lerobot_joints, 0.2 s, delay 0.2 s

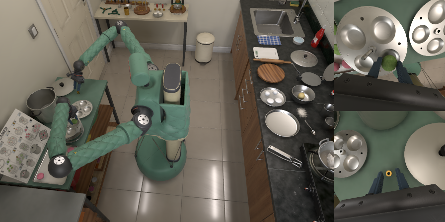R joints 115 57 -118 120 -81 47 -2, 716 -192 835, 25 44 -86, 87 -50 0, 34. L joints 117 50 -109 127 104 -82 46, 598 172 888, 0 0 -100, -45 -89 0, 41. Torso joints 454. Base. Camera -198 1069 2274, 7 -60 -80, -100 -9 -2
{"right_j1.pos": 115.1, "right_j2.pos": 57.1, "right_j3.pos": -118.5, "right_j4.pos": 119.8, "right_j5.pos": -80.7, "right_j6.pos": 47.0, "right_j7.pos": -2.3, "right_grip.pos": 31, "left_j1.pos": 116.8, "left_j2.pos": 50.2, "left_j3.pos": -108.5, "left_j4.pos": 126.9, "left_j5.pos": 104.4, "left_j6.pos": -82.0, "left_j7.pos": 46.2, "left_grip.pos": 37, "t1.pos": 453.6, "forward.pos": 0.0, "left.pos": 0.0, "turn_left.pos": 0.0}

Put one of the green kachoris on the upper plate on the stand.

{"right_j1.pos": 115.1, "right_j2.pos": 57.1, "right_j3.pos": -118.5, "right_j4.pos": 119.8, "right_j5.pos": -80.7, "right_j6.pos": 47.0, "right_j7.pos": -2.3, "right_grip.pos": 31, "left_j1.pos": 116.2, "left_j2.pos": 50.2, "left_j3.pos": -108.8, "left_j4.pos": 127.1, "left_j5.pos": 103.7, "left_j6.pos": -81.7, "left_j7.pos": 46.3, "left_grip.pos": 36, "t1.pos": 453.6, "forward.pos": 0.0, "left.pos": 0.1, "turn_left.pos": 0.0}
